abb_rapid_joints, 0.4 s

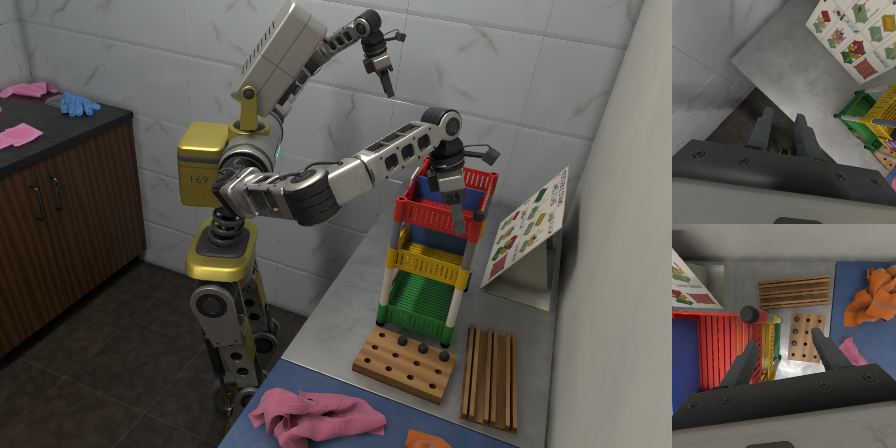R joints 126 51 -101 86 -82 93 41, 517 -301 386, 35 -4 -94, -11 -99 0, 72. L joints 135 65 -90 104 100 -108 -130, 407 330 443, 41 8 -91, 18 -98 0, 30. Torso joints 471. Base. Camera 230 -1265 936, 3 85 -52, 100 1 9
T_ROB_R: MoveAbsJ [126.4,50.5,-101.3,86.0,-81.9,93.1,40.6], vmax, fine, tool0;
T_ROB_R: g_MoveTo 72.4;
T_ROB_L: MoveAbsJ [134.8,64.6,-90.2,104.0,99.8,-108.1,-130.5], vmax, fine, tool0;
T_ROB_L: g_MoveTo 29.6;
Set_torso [471.0];
Set_base [0.0,0.0,0.0];

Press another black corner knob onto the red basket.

T_ROB_R: MoveAbsJ [121.5,61.9,-106.1,102.6,-88.1,84.5,46.6], vmax, fine, tool0;
T_ROB_L: MoveAbsJ [134.8,64.6,-90.3,104.1,99.7,-108.1,-130.4], vmax, fine, tool0;
Set_base [0.0,0.1,0.0];
